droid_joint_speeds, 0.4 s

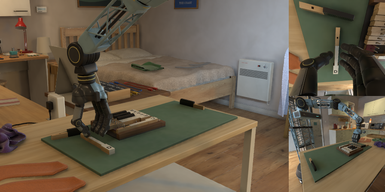R joints -45 84 -48 67 60 56 102, 818 269 64, -3 -6 -100, -37 -93 6, 19, tips 0 -23 176, 30 20 178, 0 20 178, -30 20 179. Torso joints 726. Camera 144 1132 473, 46 -85 -26, -88 -47 0

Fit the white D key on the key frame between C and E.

[0.03, 0.07, 0.04, -0.07, 0.01, -0.04, 0.02, 0.88, 0.000, 0.000, 0.000, 0.000, 0.000, 0.000, 0.000, 0.000, 0.000, 0.000, 0.000, 0.000, 0.000]
